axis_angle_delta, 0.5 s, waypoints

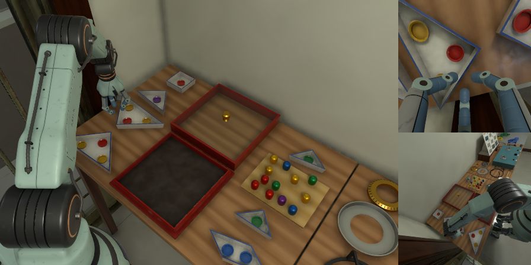R 428 405 57, 0 0 -100, -65 76 0, 26, tips 0 -21 147, 18 10 147, -18 10 147. Base. Camera -60 -417 920, 51 43 -75, 63 -77 -1

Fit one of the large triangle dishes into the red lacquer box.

position: 0.2 0.1 -3.0; gripper: 0.4; thumb: 0.0 1.2 0.0; index: -1.0 -0.6 0.0; middle: 1.0 -0.6 0.0
base: 0.0 0.0 0.0
